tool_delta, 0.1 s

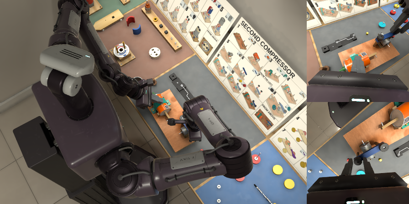R 71 1421 454, 0 100 0, -5 0 100, 32. L -66 1421 607, 65 76 0, 0 0 -100, 0. Base. Camera 1516, -6 92 39, 100 7 0

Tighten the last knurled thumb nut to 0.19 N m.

R499500500500500496500 L494499505500498500500 B500500500
